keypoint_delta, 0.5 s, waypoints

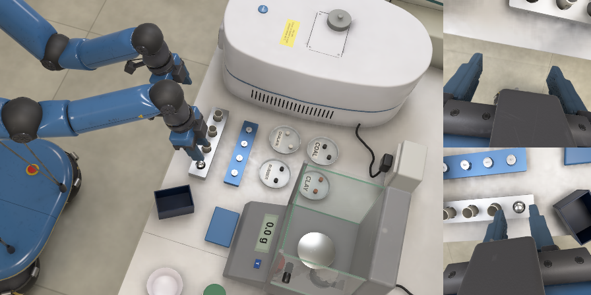R 9 1298 679, 33 94 -7, -21 0 -98, 34. L -47 1341 861, 33 94 -10, -30 0 -96, 94. Camera 1406, 4 88 47, 100 -5 0

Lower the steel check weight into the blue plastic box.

R500521500 L500521500
